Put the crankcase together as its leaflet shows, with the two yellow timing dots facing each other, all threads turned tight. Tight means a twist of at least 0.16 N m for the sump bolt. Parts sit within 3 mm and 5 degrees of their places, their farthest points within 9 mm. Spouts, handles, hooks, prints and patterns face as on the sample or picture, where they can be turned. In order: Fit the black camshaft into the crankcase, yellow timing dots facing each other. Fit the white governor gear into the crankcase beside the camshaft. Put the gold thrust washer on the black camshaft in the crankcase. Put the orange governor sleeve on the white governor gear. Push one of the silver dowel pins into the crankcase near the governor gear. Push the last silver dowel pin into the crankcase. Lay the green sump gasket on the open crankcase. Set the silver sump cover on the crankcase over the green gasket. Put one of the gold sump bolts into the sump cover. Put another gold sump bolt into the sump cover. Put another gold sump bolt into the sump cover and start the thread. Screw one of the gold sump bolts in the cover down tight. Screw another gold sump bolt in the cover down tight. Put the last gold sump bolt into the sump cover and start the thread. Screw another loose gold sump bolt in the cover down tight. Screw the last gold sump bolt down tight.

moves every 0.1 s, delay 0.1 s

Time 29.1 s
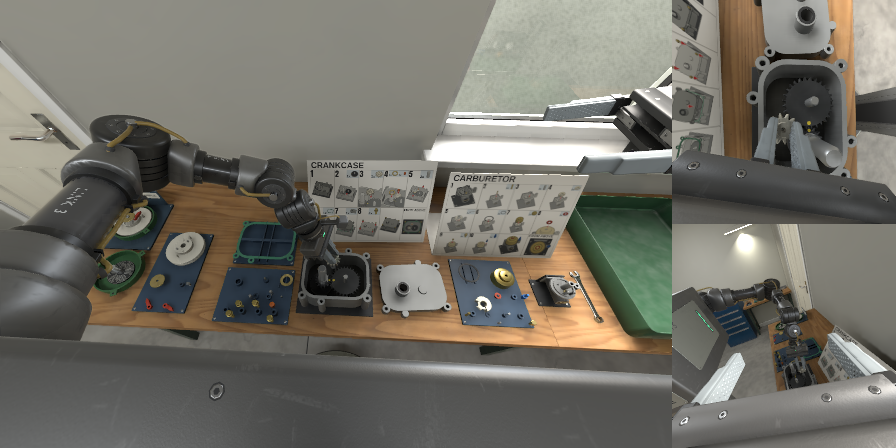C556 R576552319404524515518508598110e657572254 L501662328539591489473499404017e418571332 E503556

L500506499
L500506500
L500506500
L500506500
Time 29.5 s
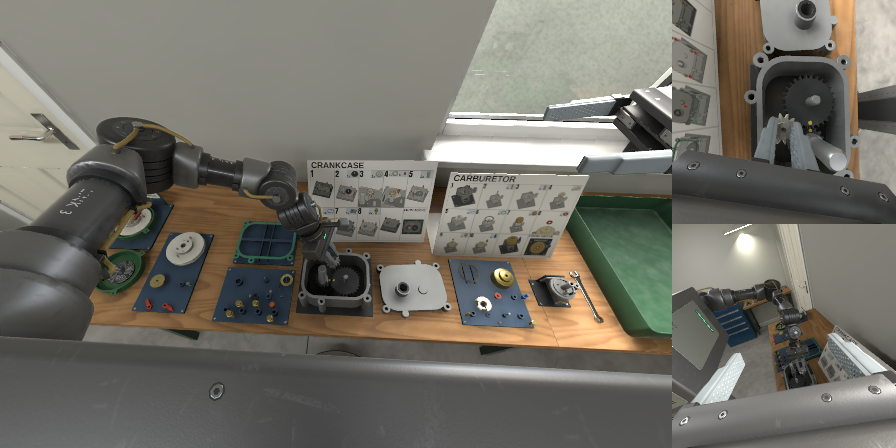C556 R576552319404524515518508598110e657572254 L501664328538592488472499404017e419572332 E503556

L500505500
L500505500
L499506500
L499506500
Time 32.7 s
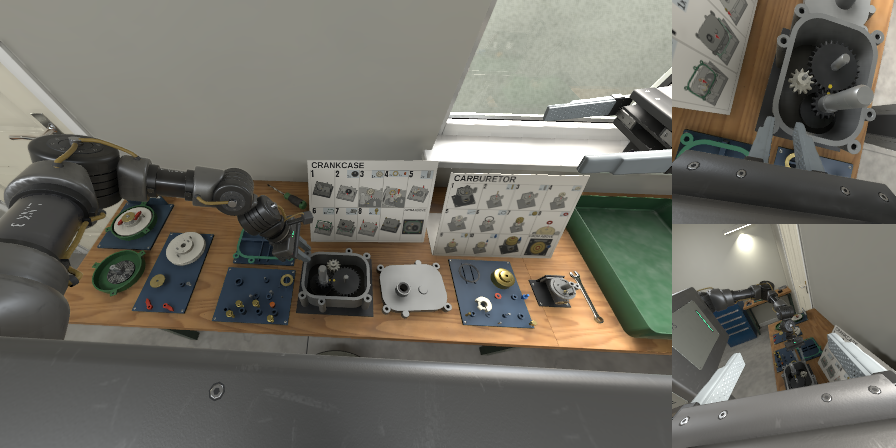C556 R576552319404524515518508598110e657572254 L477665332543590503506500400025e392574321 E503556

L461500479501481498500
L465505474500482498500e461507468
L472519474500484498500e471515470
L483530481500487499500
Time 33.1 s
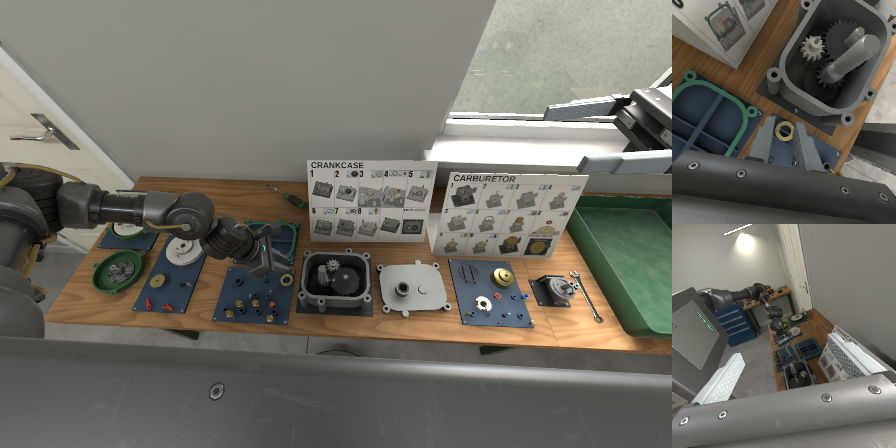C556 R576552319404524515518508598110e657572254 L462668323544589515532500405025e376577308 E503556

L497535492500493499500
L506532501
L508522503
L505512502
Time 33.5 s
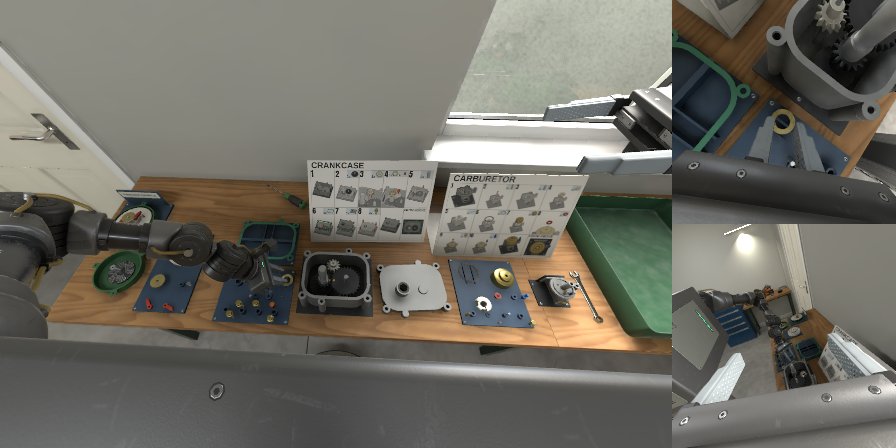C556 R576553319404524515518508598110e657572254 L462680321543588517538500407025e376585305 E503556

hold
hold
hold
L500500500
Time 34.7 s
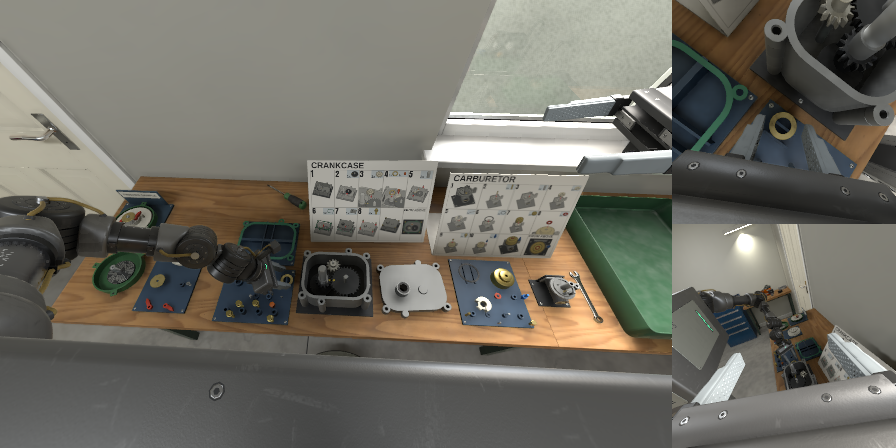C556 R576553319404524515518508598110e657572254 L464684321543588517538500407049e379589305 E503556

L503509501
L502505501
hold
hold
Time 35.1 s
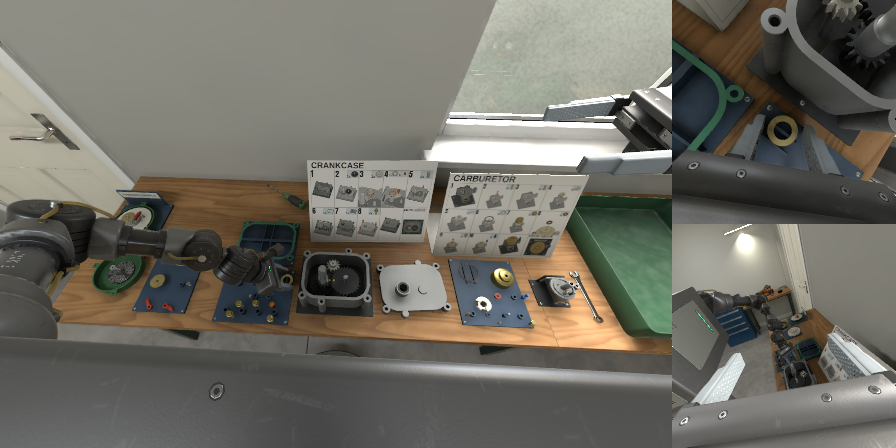C556 R576553319404524515518508598110e657572254 L464687322544588517538500407049e380591306 E503556

L500500500500500500484
hold
hold
hold
hold
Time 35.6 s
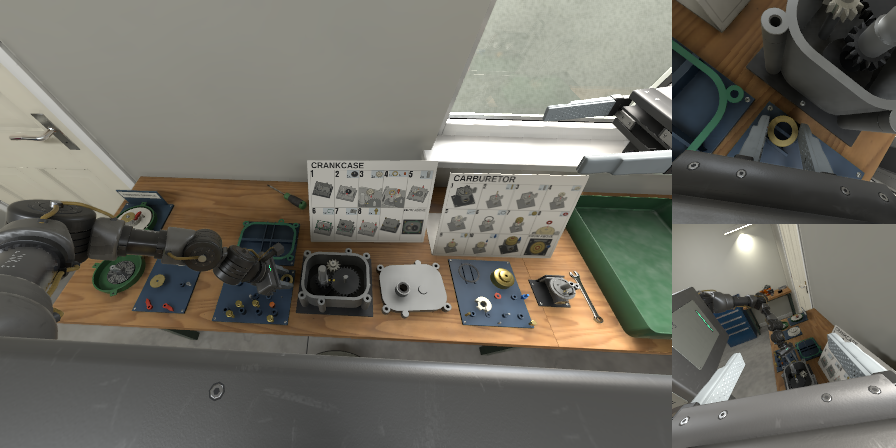C556 R576553319404524515518508598110e657572254 L464687322543588517538500407038e380591306 E503556

hold
L500499499500500500495
L500492499
L499483500
L500471501
L500462500e493474508
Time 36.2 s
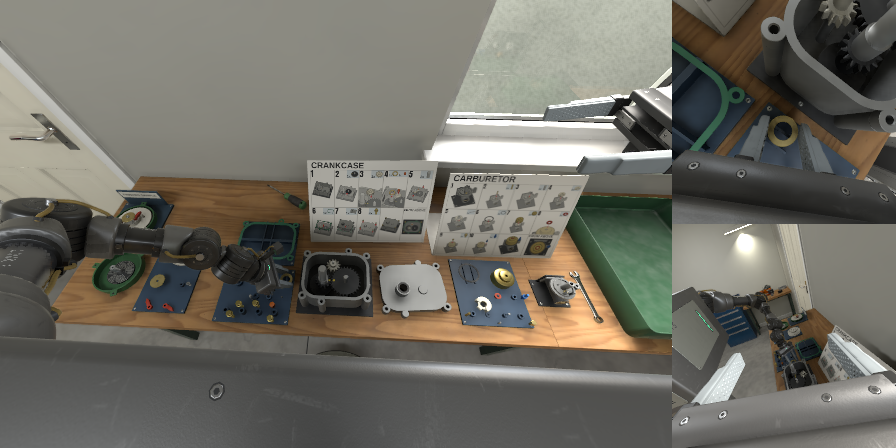C556 R576553319404524515518508598110e657572254 L464683322544588517538500407038e379589306 E503556

L500456500
L501455500
L506456499
L512457498500502500500
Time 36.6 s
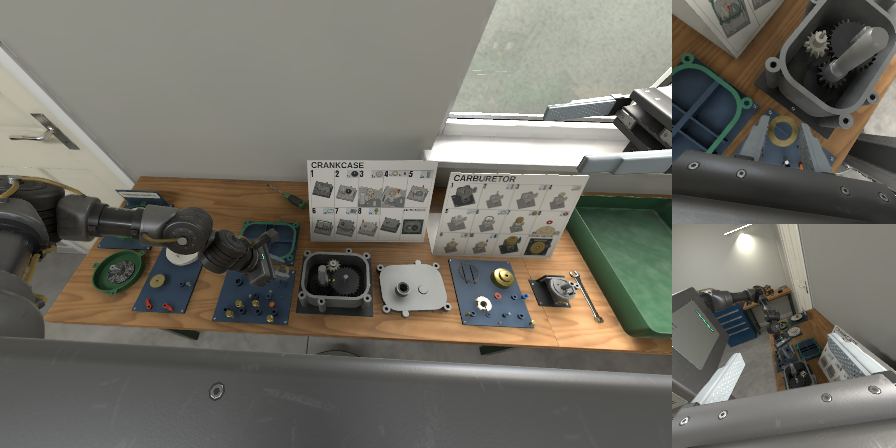C556 R576552319404524515518508598110e657572254 L465664322544588518538500407038e376575310 E503556

L524464496500504500500
L537472494500505500500e536482531
L545483493500506500500e547489533
L548492493500507500500e551495530
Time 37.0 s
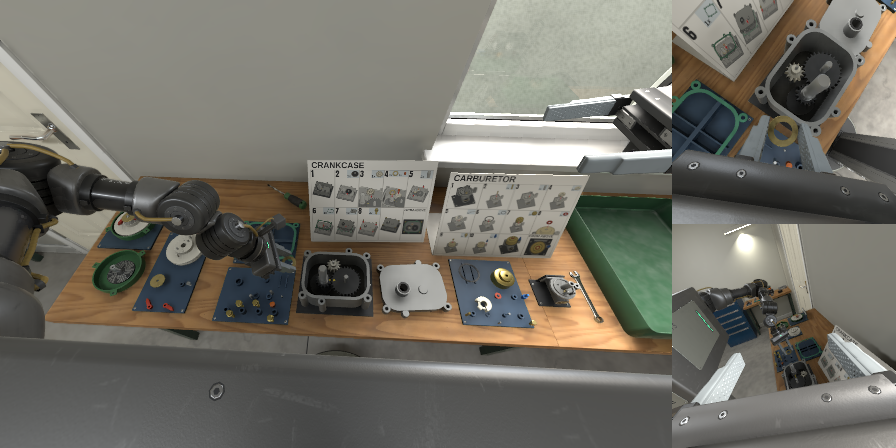C556 R576552319404524515518508598110e657572254 L476650320545588516533500405038e389567321 E503556

L543498493500506500500
L535501494500505500500
L522504496
L509506498
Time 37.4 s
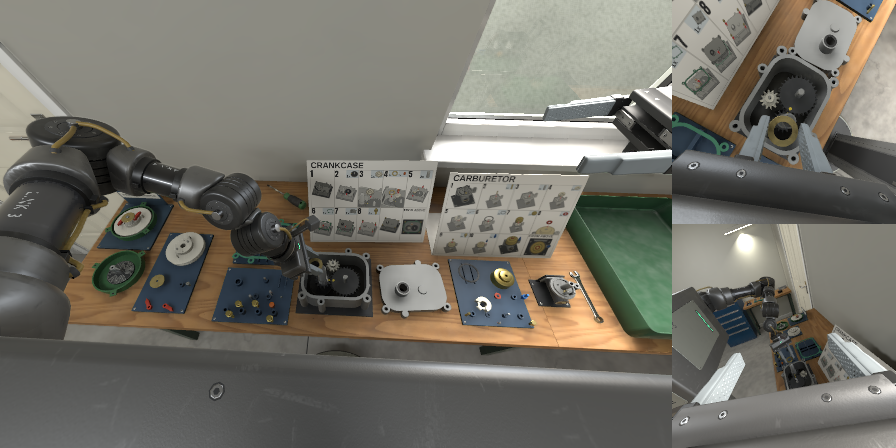C556 R576553319404524515518508598110e657572254 L493649317545588512525500403038e405569328 E503556

L501506499500501500500
hold
hold
hold
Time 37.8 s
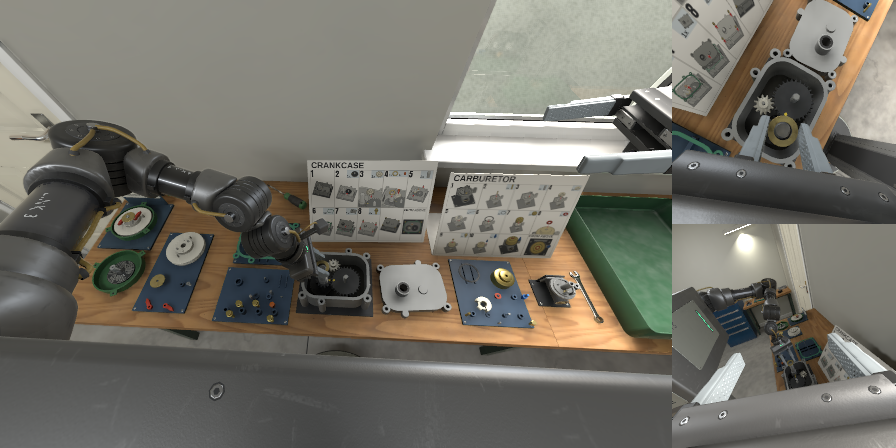C556 R576552319404524515518508598110e657572254 L494651317545588511524500403038e406570328 E503556

hold
L500501500499500499500
L500504500498500499500
L500506500497499499500
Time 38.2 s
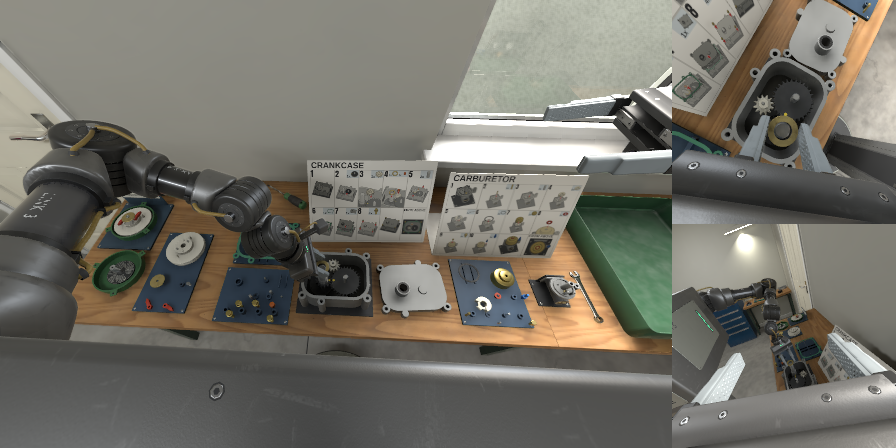C556 R576553319404524515518508598110e657572254 L494652317546588511524500403038e405570328 E503556

L500506500
L500505500
L500506500
L500506500
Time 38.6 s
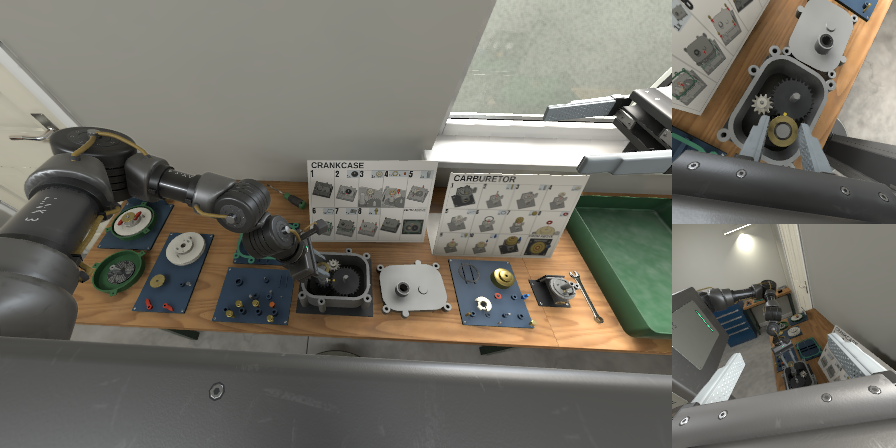C556 R576553319404524515518508598110e657572254 L494654317546588509524497403038e404573327 E503556

L499506500
L499506500
L500506500
L500506500
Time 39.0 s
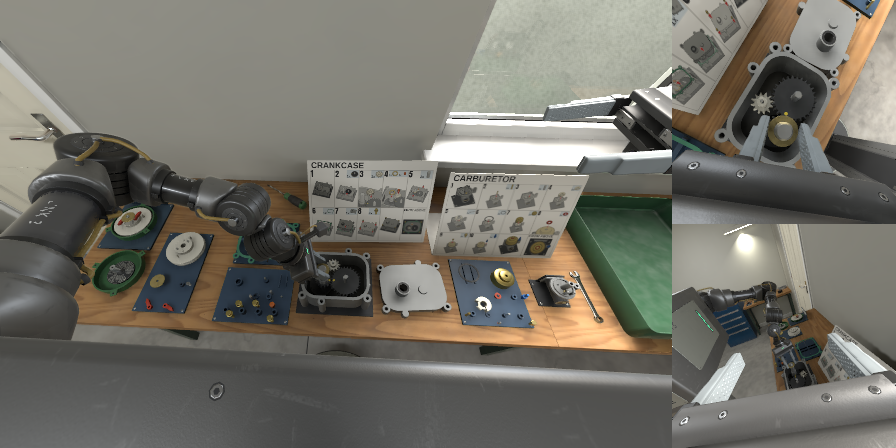C556 R576553319404524515518508598110e657572254 L494657317546588509524497403038e404575326 E503556

L500505500
L500505500
L500506500
L500506499
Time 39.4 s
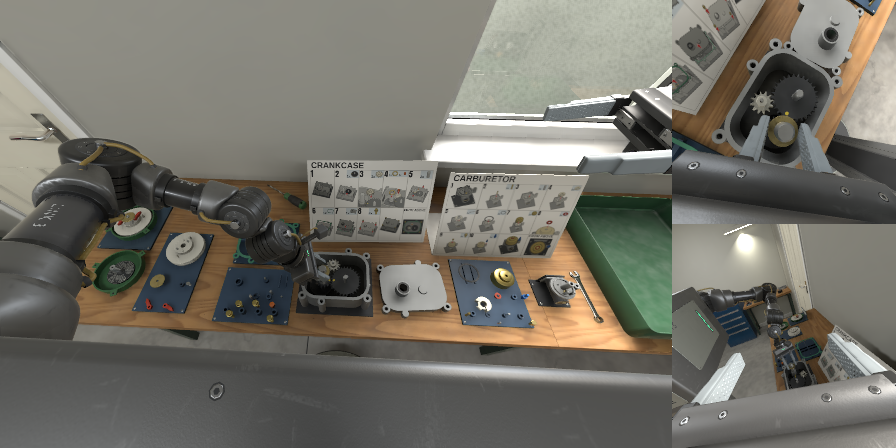C556 R576553319404524515518508598110e657572254 L494659317546588509524497403038e404577326 E503556

L500506499
L500506500
L500506500
L499505500
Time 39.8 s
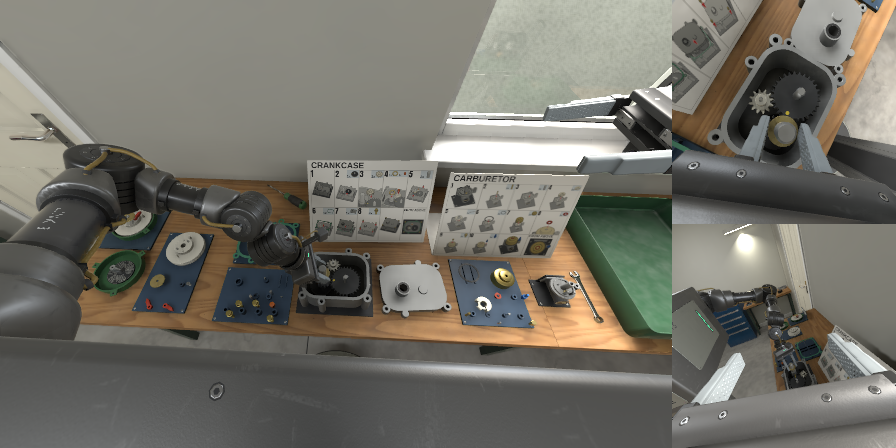C556 R576553319404524515518508598110e657572254 L494662317546588509524497403038e404579325 E503556

L499506500
L500506500
L500506500
L500505500
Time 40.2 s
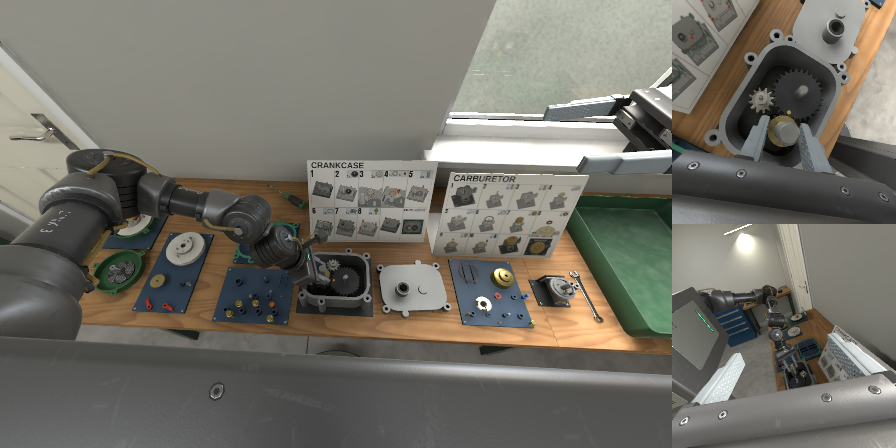C556 R576553319404524515518508598110e657572254 L494664317546588509524497403038e404581324 E503556

L500506500
L500506500
L500506500
L500506500
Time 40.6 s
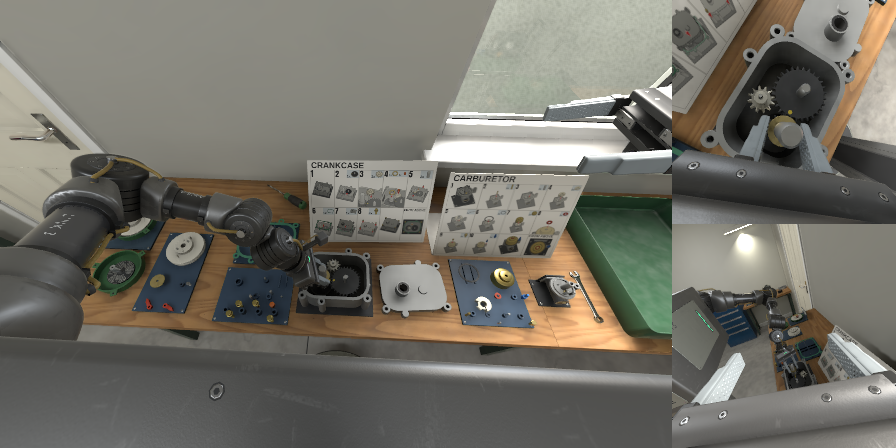C556 R576553319404524515518508598110e657572254 L494667317546588509524497403038e404583324 E503556

L500506500
L500505500
L500504500
hold
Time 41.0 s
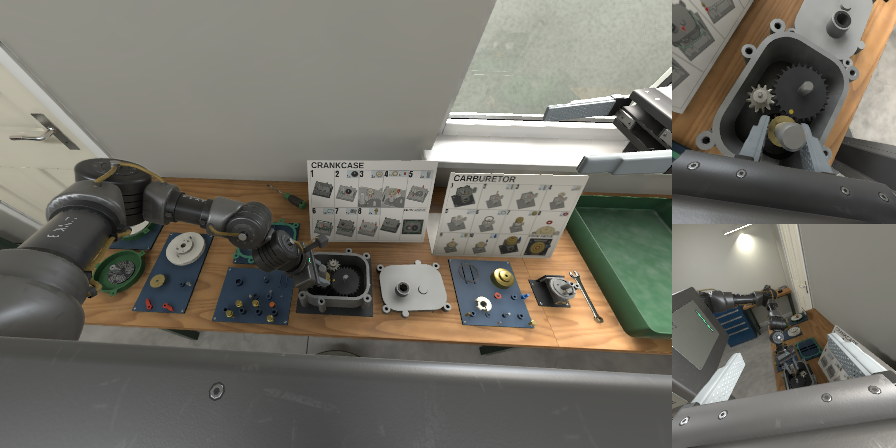C556 R576553319404524515518508598110e657572254 L494669317546588509524497403038e404585323 E503556

L500500500
hold
hold
hold
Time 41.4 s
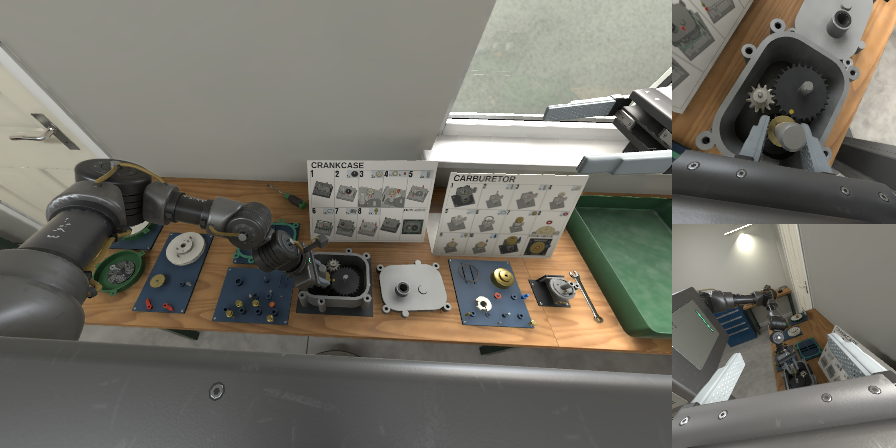C556 R576553319404524515518508598110e657572254 L494669317546588509524497403038e404585323 E503556

hold
hold
L500500500500500500510
L500500500500500500508
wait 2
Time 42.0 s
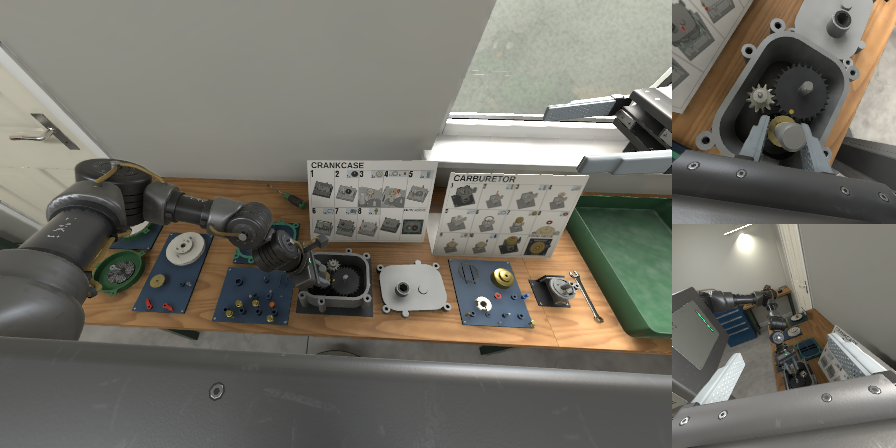C556 R576553319404524515518508598110e657572254 L494669317546588509524497403044e404585323 E503556

hold
L499494499
L498487499500498501500
L494486498499492501500
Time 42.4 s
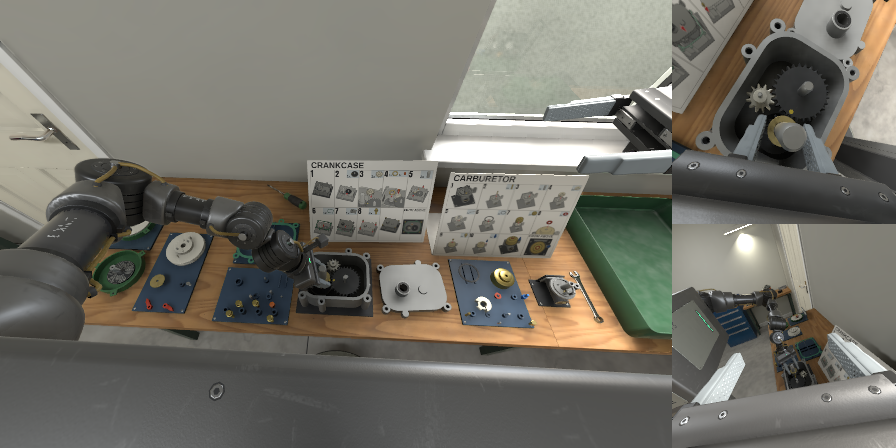C556 R576553319404524515518508598110e657572254 L494668317546588509524497403046e403584323 E503556

L490490496498486501500
L486495495497483502500
L485498495497481502500
L485500495497481502500
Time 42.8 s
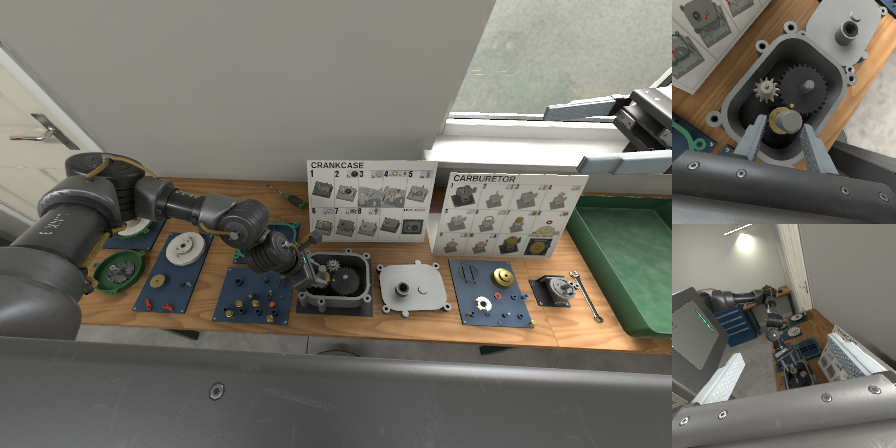C556 R576553319404524515518508598110e657572254 L489664315542590515544495410046e402582324 E503556

L486501494497481502500
L486500494497481502500
L486501494497481502500
L485501494497481502500e513494507
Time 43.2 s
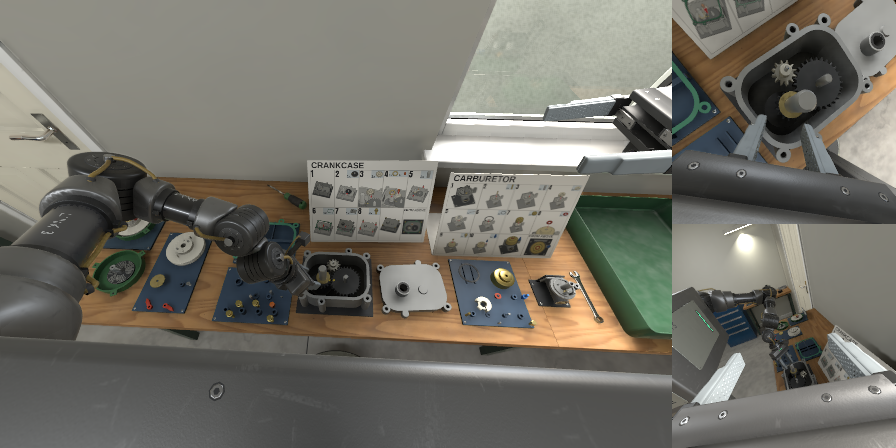C556 R576553319404524515518508598110e657572254 L483664313534591522567492426046e404582324 E503556

L485501494497481502500e516493508
L485502494497481502500e519493508
L485502494497481502500
L485502494497481502500
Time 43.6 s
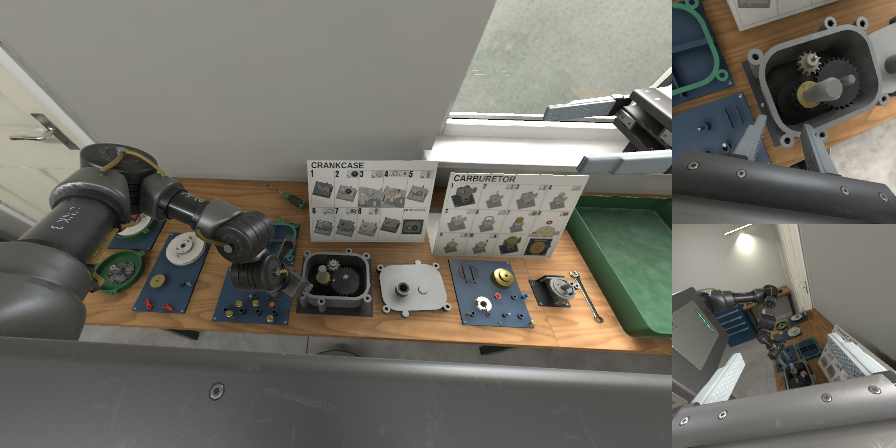C556 R576553319404524515518508598110e657572254 L477665310526593526584492447046e410579328 E503556

L485502493497480502500
L484502493497480503500
L484501494497481503500
L485502494497481502500
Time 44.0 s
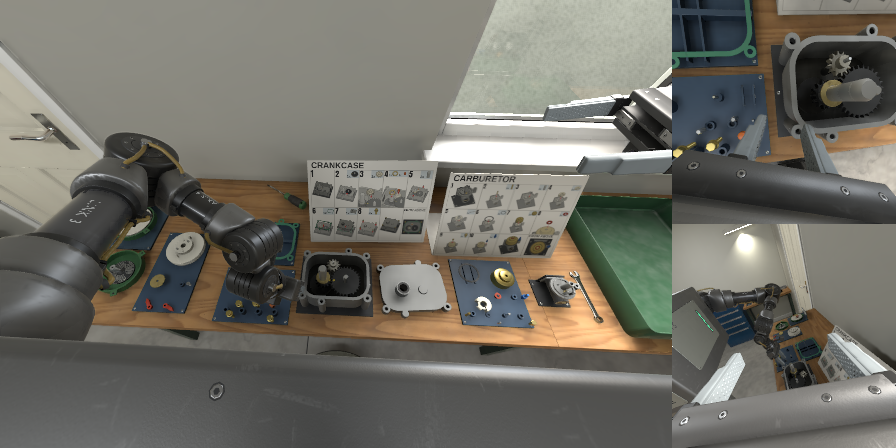C556 R576553319404524515518508598110e657572254 L472665308517595528595492469046e418577330 E503556

L485502493497480502500e526491507
L485503492497480502500e532485508
L485503493497481502500e526487505
L485503493497481502500
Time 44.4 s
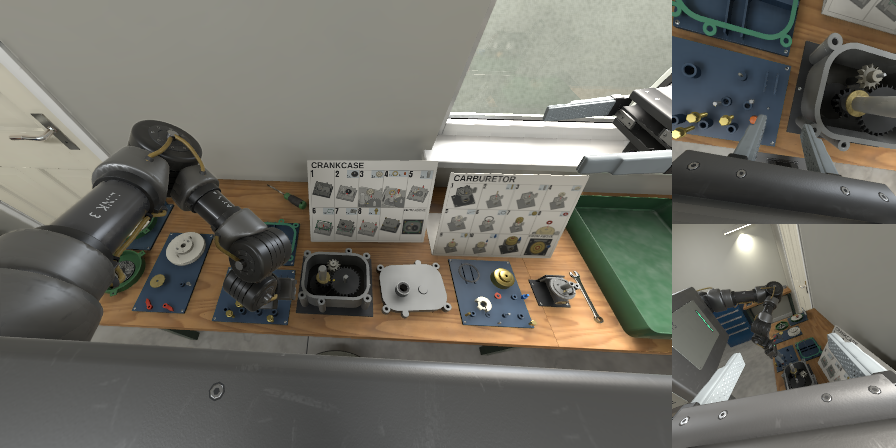C556 R576553319404524515518508598110e657572254 L465666305505596527600494500046e431572333 E503556

L484504493497481502500
L484506493497481502500
L484508493496481502500
L487514495497485502500
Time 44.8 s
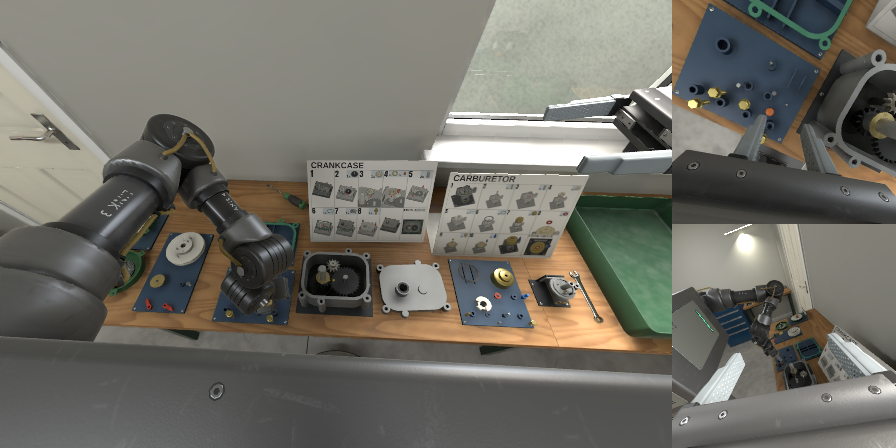C556 R576553319404524515518508598110e657572254 L458668302496597523596498528046e432573333 E503556

L491521498498490502500
L495521500499494501500
L497515502e487514494
L499508501e490510496
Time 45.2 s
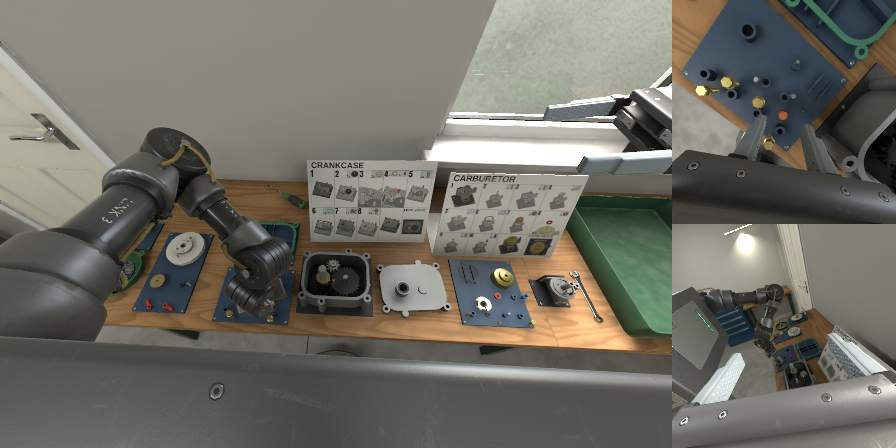C556 R576553319404524515518508598110e657572254 L455676301491598519591500541046e427579331 E503556

hold
hold
hold
hold
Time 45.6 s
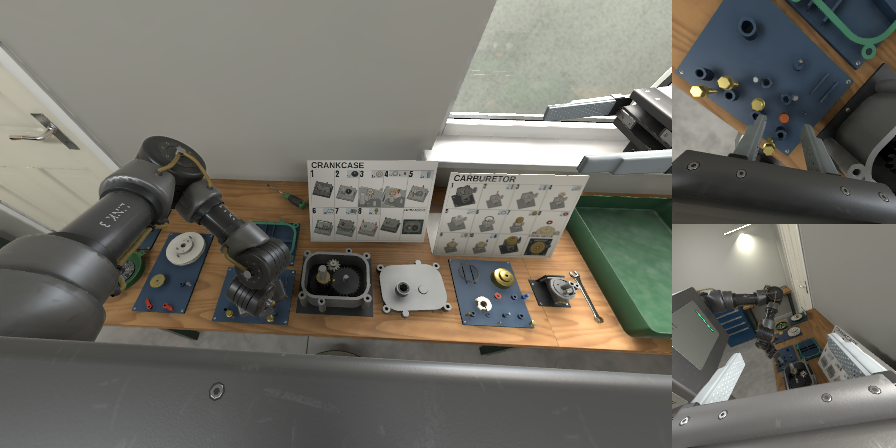C556 R576552319404524515518508598110e657572254 L454677301491598519591500541046e426580330 E503556

L500500500500500500476
hold
hold
hold
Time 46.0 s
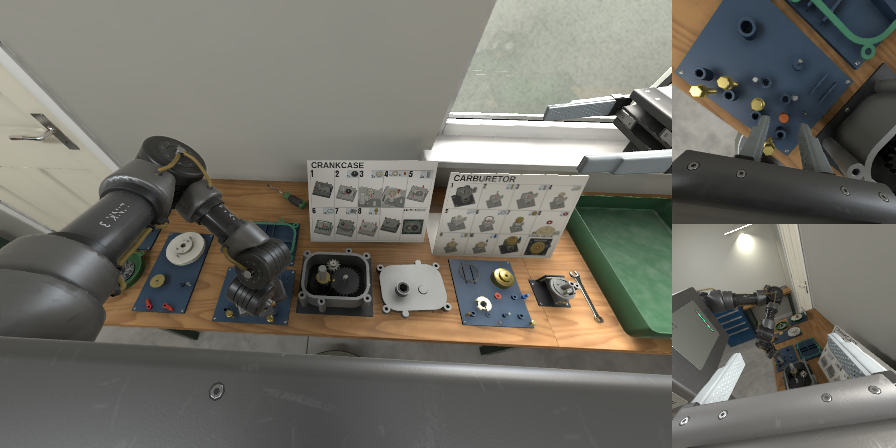C556 R576552319404524515518508598110e657572254 L454677301491598519591500541031e426580330 E503556

hold
hold
L500502501
L500510501
L500517502
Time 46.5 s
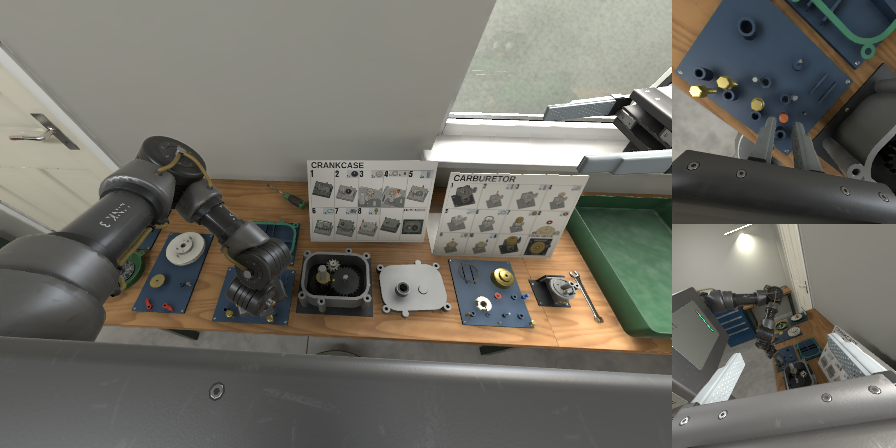C556 R576552319404524515518508598110e657572254 L454678302491598519591500541022e425581330 E503556

L499519502
L499517502e484517491
L499514501e483517490
L498510501e486513492
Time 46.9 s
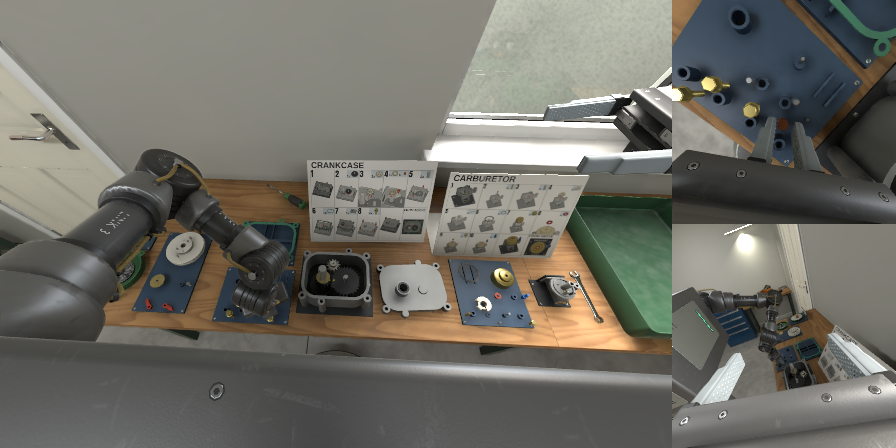C556 R576553319404524515518508598110e657572254 L454685302491598519591501541022e420588326 E503556

L499505501
hold
hold
hold
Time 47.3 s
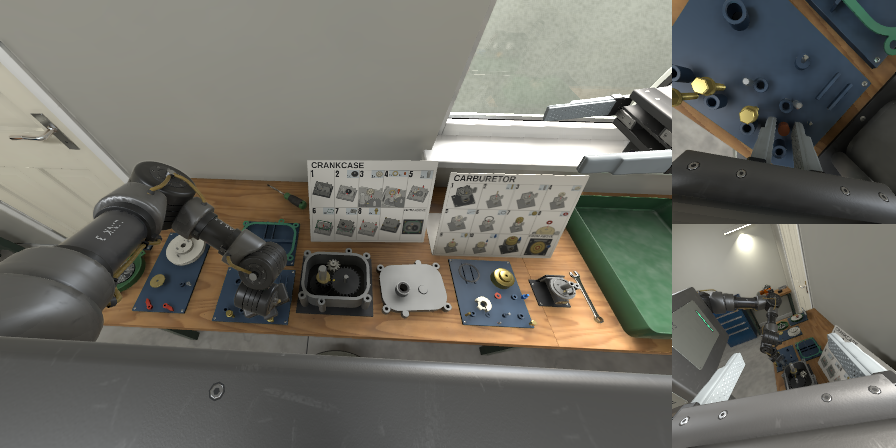C556 R576552319404524515518508598110e657572254 L454687303491598519591500541022e419590325 E503556

L500500500500500500487
hold
hold
hold
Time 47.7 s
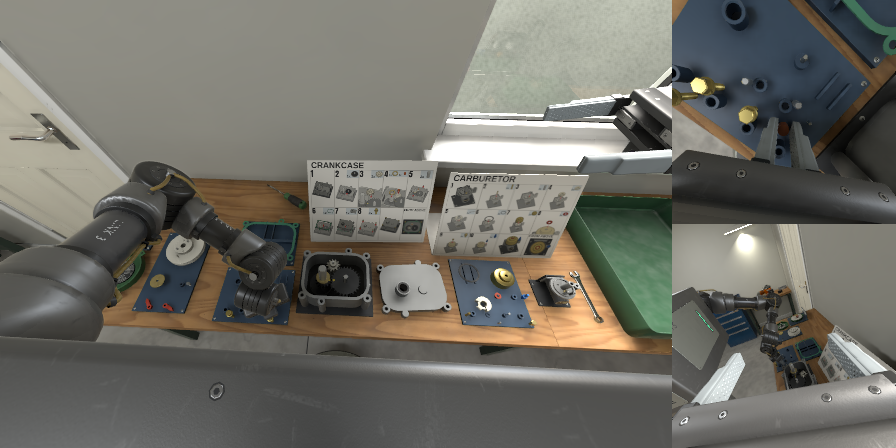C556 R576552319404524515518508598110e657572254 L454687303491598519591500541013e419590325 E503556

L500499500
L500493500
L500484500
L501472502500501500500
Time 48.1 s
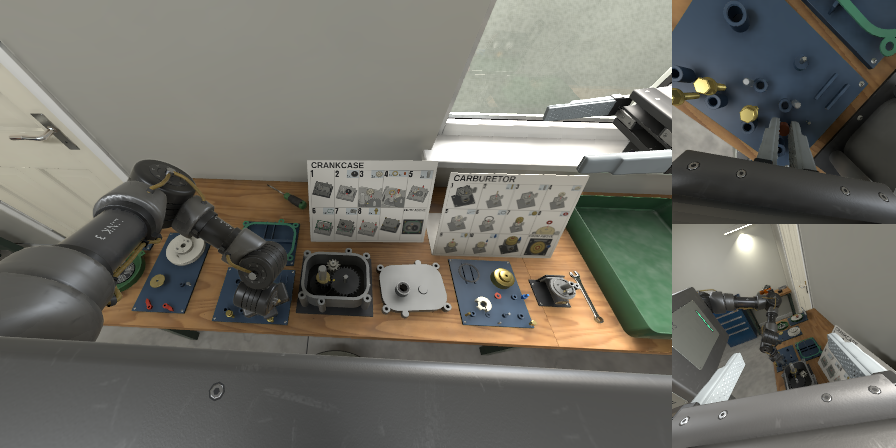C556 R576552319404524515518508598110e657572254 L454684303491598519591500541013e419588326 E503556

L502463505500503500500e511467515
L505464516500507500500e505461514
L508472530500513500500e493463508
L511482539500516500500
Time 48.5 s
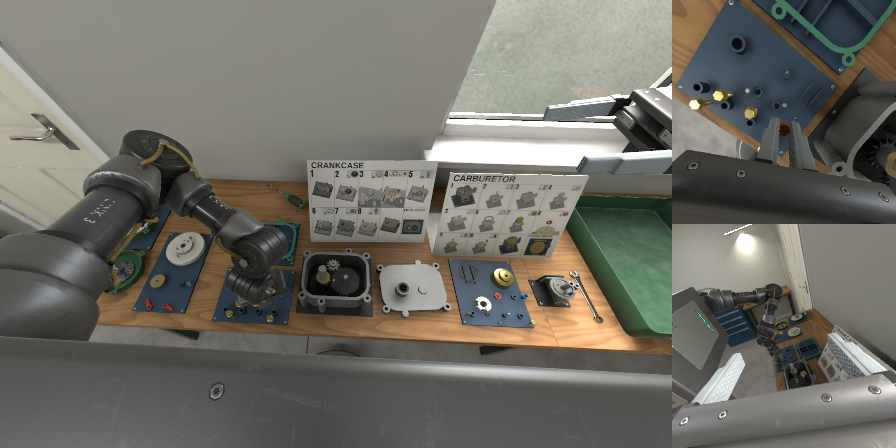C556 R576553319404524515518508598110e657572254 L456671310493598520595500531013e420574332 E503556

L512489542500518500500
L513493540500519500500
L516495536500518500500
L521495530501518500500
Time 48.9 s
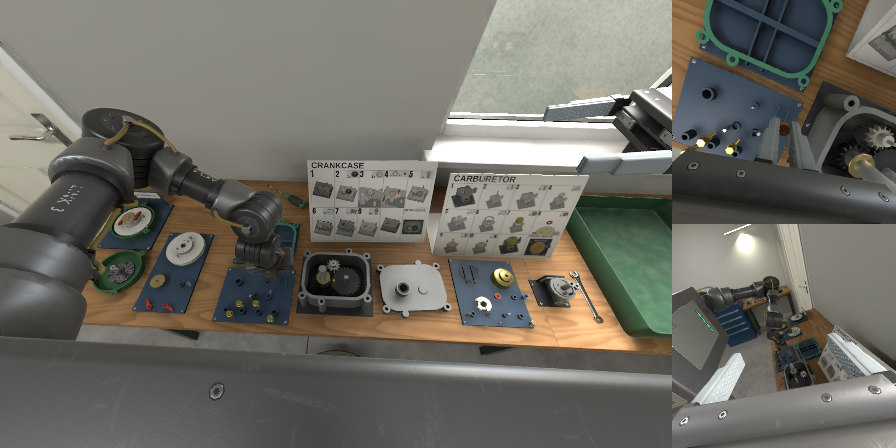C556 R576553319404524515518508598110e657572254 L462667326498598521600500506013e415567331 E503556

L524495524501519500500
L528495517500519499500
L532495510500519499500e520492505
L535495503500518500500e527494506
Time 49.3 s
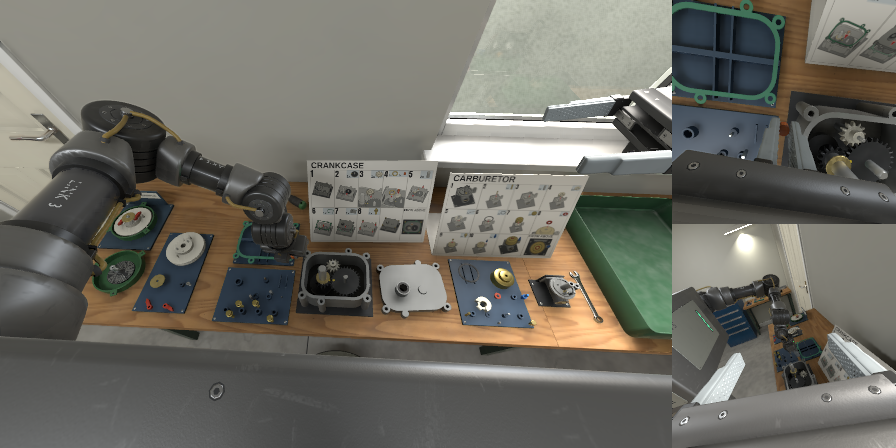C556 R576553319404524515518508598110e657572254 L472665333504598521598500482013e417566332 E503556

L539494497500518500500e531496505
L543495492500519500500
L544495490501519500500
L538498489500516500500
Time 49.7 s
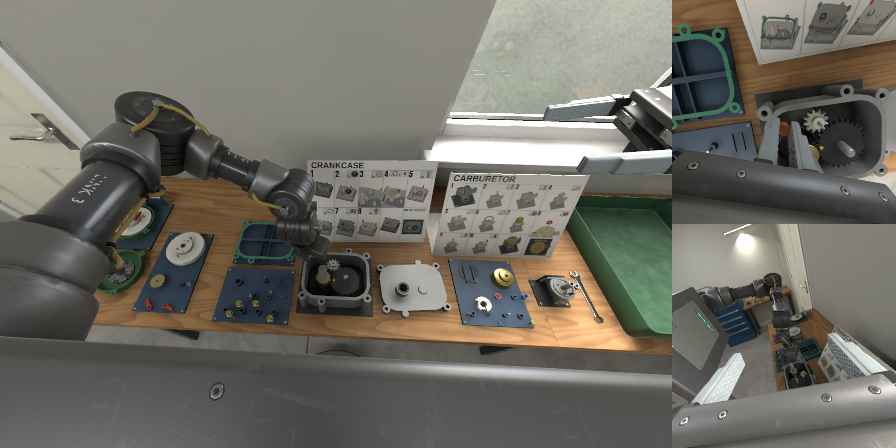C556 R576553319404524515518508598110e657572254 L490663331510598519588500453013e434563335 E503556

L532500492500513500500
L521503495500509499500
L509506498
L501506499500501500500
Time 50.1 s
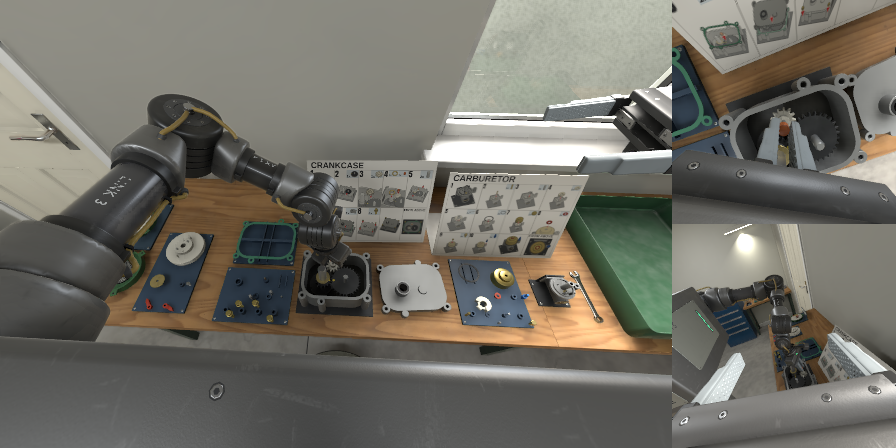C556 R576553319404524515518508598110e657572254 L500664329512598518581500442013e441564335 E503556

hold
hold
hold
L500500500
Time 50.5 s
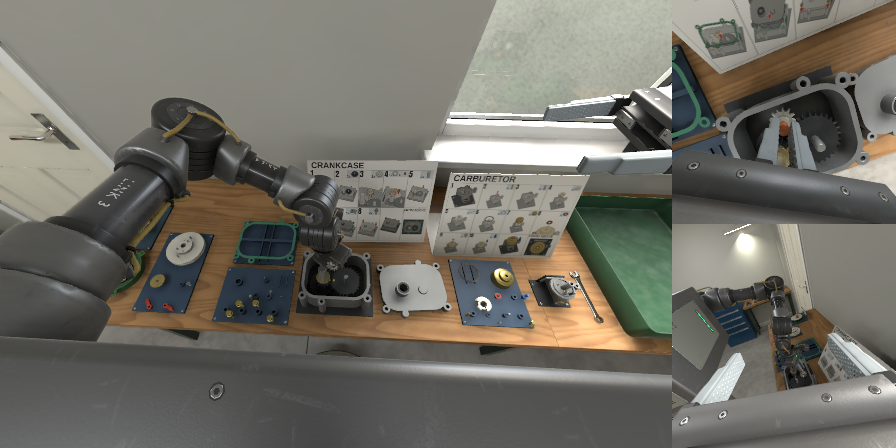C556 R576553319404524515518508598110e657572254 L500665329512598518581501442013e442566334 E503556

L500503500
L500505500
L500506500
L500506500
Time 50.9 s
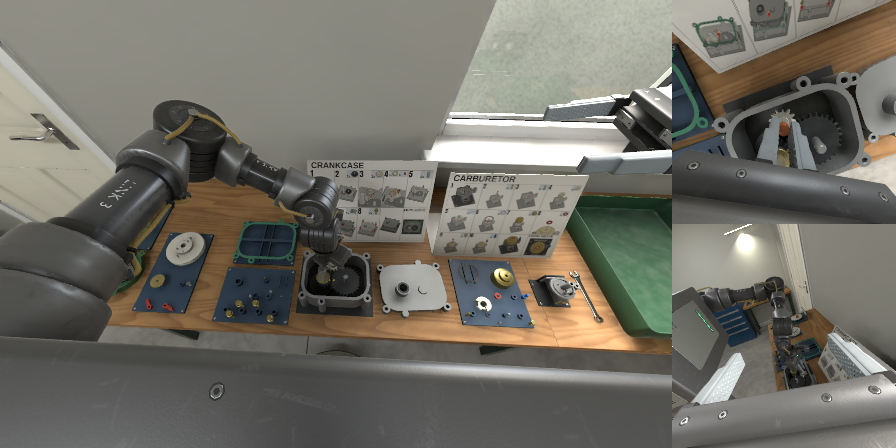C556 R576553319404524515518508598110e657572254 L500667329512598518581500442013e442567334 E503556

L500506500
L500505500
L500505500
L500505500
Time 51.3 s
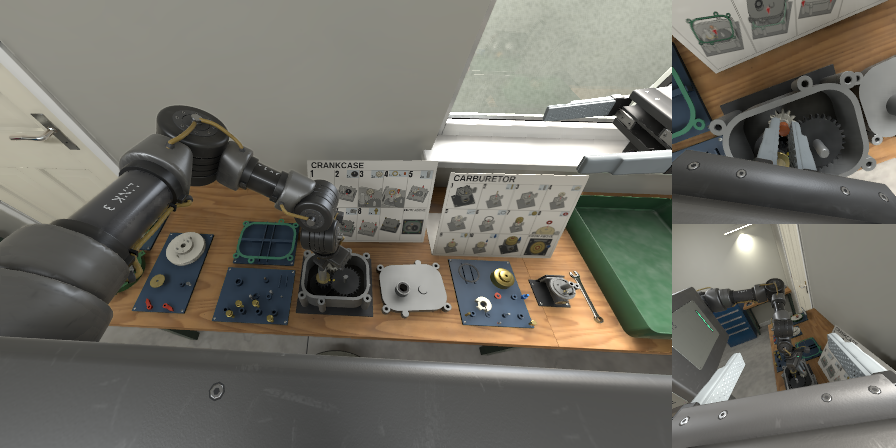C556 R576553319404524515518508598110e657572254 L500669329512598518581501442013e442569334 E503556

hold
hold
L500501500500500500510
L500501500500500500508
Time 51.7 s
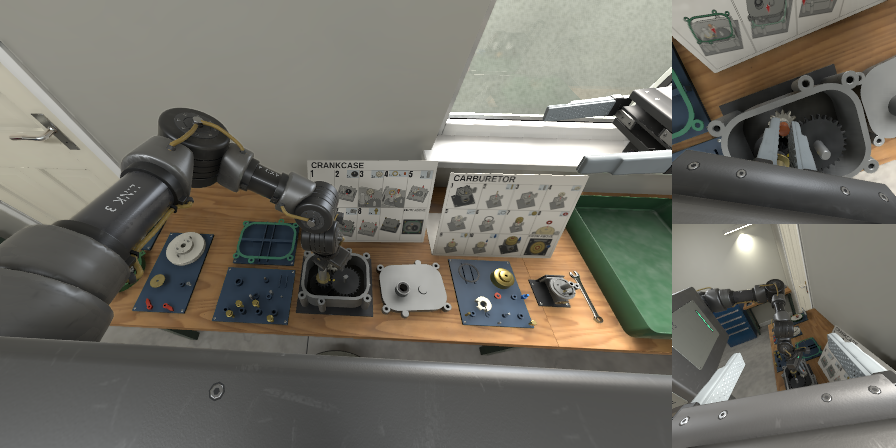C556 R576553319404524515518508598110e657572254 L500669329512598518581501442015e442569334 E503556

hold
hold
L499497499
L499488499
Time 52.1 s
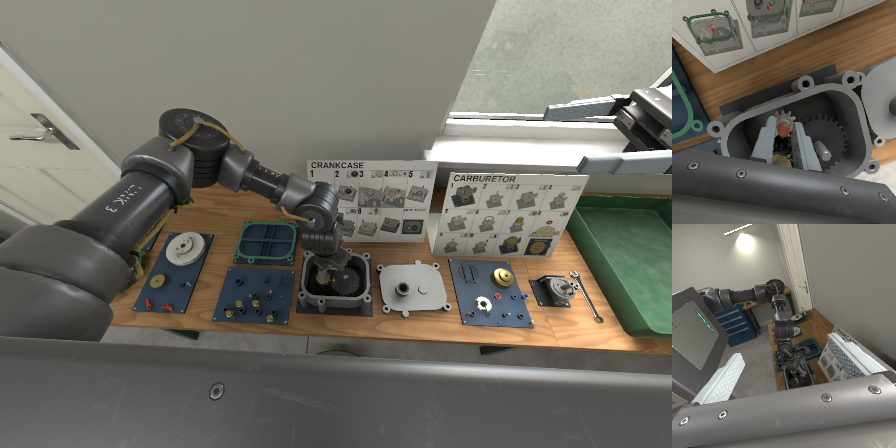C556 R576553319404524515518508598110e657572254 L500670329512598518581501442021e442570334 E503556

L495481502
L483481507501501498500
L469486513503502497500e459485502
L458497516504502497500e448492499
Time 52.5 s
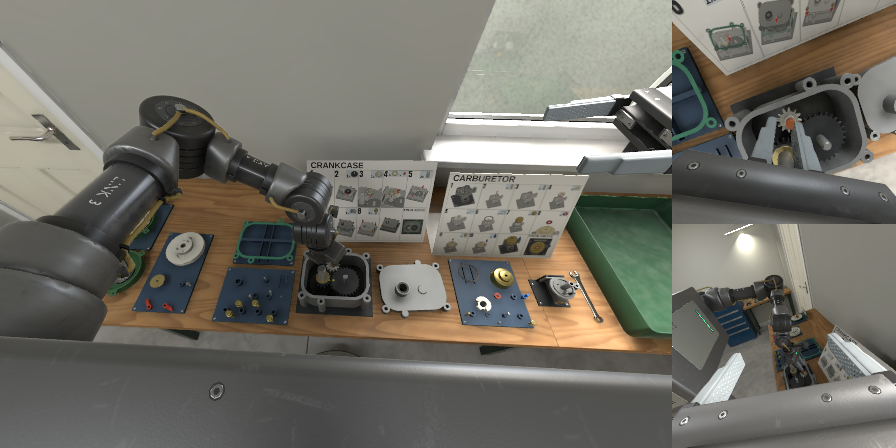C556 R576553319404524515518508598110e656572254 L493662331514597520580500441021e432564335 E503556

L453506517504502496500e443502492
L451511513505503496500
L451512506505503496500
L453513493506503495500
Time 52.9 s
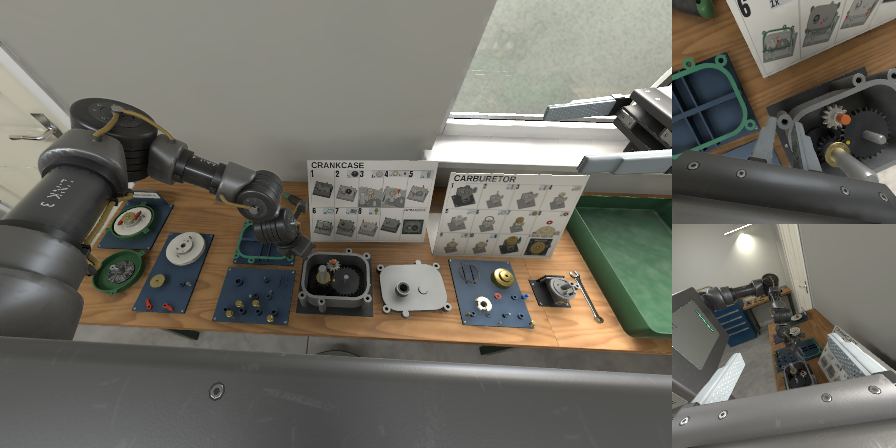C556 R576552319404524515518508598110e657572254 L474666337520595525578500438021e408566330 E503556

L458513481506503495500
L465513468506503495500
L473512461505503496500e447531457
L478511458504502496500e451532452
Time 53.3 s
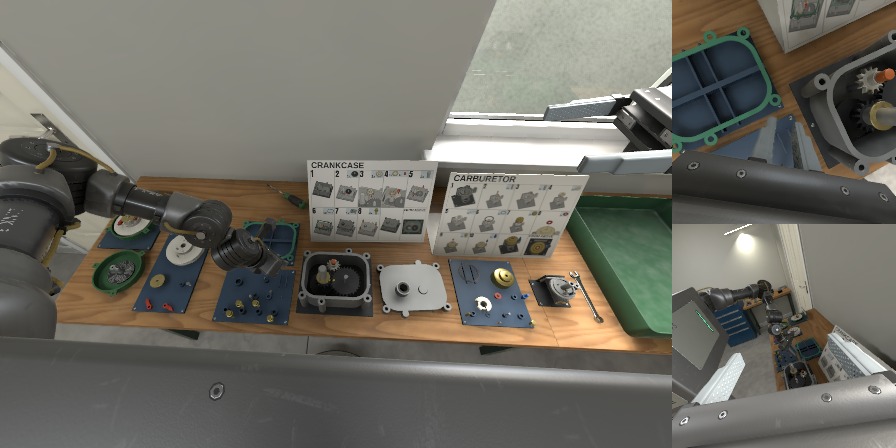C556 R576552319404524515518508598110e657572254 L460671327527591531576500435021e389572320 E503556

L481511460504502496500e458528452
L485511465504502497500
L489510474503502498500
L495509488
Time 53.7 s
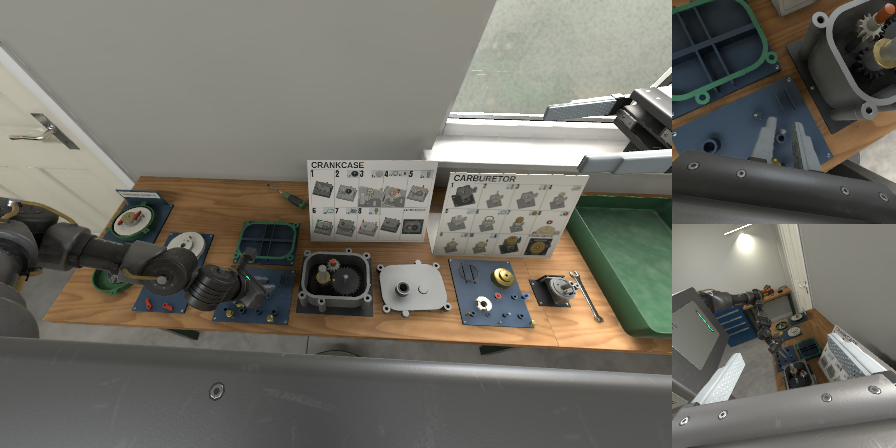C556 R576552319404524515518508598110e657572254 L452675311532588535574500433021e369586298 E503556

L499508498
L502505501
hold
hold
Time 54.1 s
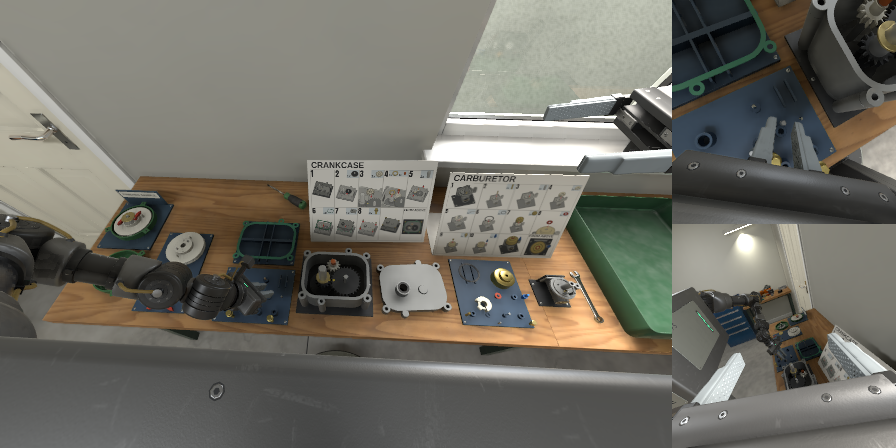C556 R576552319404524515518508598110e657572254 L452678310533588535574500432021e369587296 E503556

hold
L501504501501500500497
L503510503
L504513504
